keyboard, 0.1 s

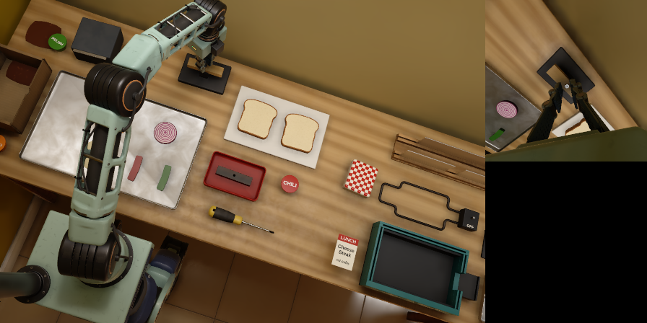R 28 1243 633, 0 100 0, 69 0 73, 20. Base. Camera 1327, 11 96 25, 99 -11 0

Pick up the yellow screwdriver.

> r7 s1
